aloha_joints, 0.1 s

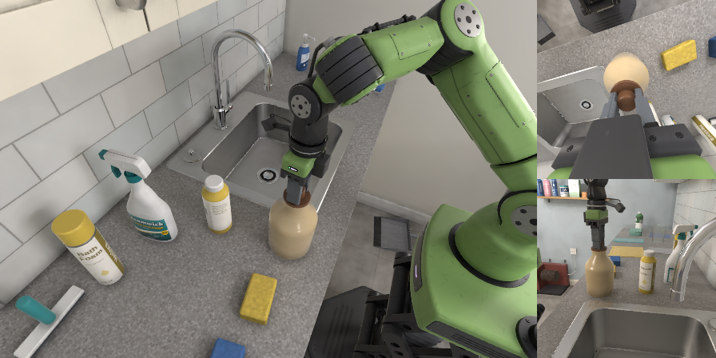R joints 22 52 80 94 76 37 168, 417 78 201, 1 0 -100, 9 100 0, 30. Torso joints 336. Camera 319 470 656, 27 -63 -73, -90 -43 4
[0.391, 0.909, 1.394, 1.648, 1.334, 0.640, 2.933, 0.32, 0.336]

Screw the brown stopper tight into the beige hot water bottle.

[0.402, 1.002, 1.496, 1.633, 1.449, 0.563, 3.010, 0.01, 0.335]
